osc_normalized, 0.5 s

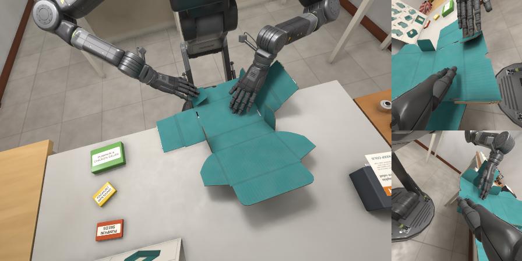R 245 -218 817, -1 -4 -100, 15 99 -4, 30, tips 55 104 74, 26 143 97, 4 155 101, -17 145 97, -40 122 87. L 312 88 812, -11 18 -98, -56 80 21, 30, tips 55 -104 74, 27 -144 97, 4 -154 101, -18 -146 97, -40 -123 86. Base. Camera 797 -138 1467, -49 -2 -87, 18 98 -12

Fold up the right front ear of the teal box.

[-0.004, 0.042, -0.038, -0.006, -0.001, -0.003, 0.41, 0.000, 0.000, 0.000, 0.000, 0.000, 0.000, 0.004, 0.002, -0.006, 0.000, 0.000, 0.000, 0.000, 0.000, 0.000, 0.000, 0.000, 0.000, 0.000, 0.000, 0.000, 0.68, 0.000, 0.000, 0.000, 0.000, 0.000, 0.000, 0.000, 0.000, 0.000, 0.000, 0.000, 0.000, 0.000, 0.000, 0.000, 0.000, 0.000, 0.000]
